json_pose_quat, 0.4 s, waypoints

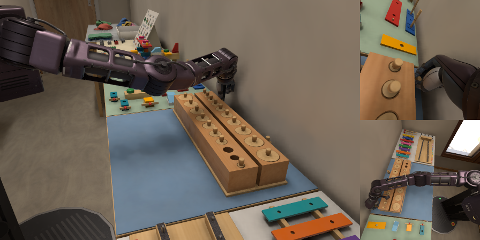R 664 -285 37, 0 0 -100, 86 50 0, 6, tips 13 29 104, 20 46 106, 5 48 105, -9 33 52, -18 33 47. Base. Camera -116 -827 423, 64 62 -45, 70 -72 -1
{"arm": {"position": [0.664, -0.285, 0.037], "rotation": [0.001, -0.499, -0.867, -0.001], "gripper": 0.006, "thumb": [0.013, 0.029, 0.104], "index": [0.020, 0.046, 0.106], "middle": [0.005, 0.048, 0.105], "ring": [-0.009, 0.033, 0.052], "little": [-0.018, 0.033, 0.047]}, "base": [0.000, 0.000, 0.000]}

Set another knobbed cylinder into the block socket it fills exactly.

{"arm": {"position": [0.664, -0.286, 0.039], "gripper": 0.000, "thumb": [0.013, 0.032, 0.103], "index": [0.019, 0.043, 0.105], "middle": [0.005, 0.046, 0.104], "ring": [-0.009, 0.034, 0.051], "little": [-0.017, 0.034, 0.046]}}
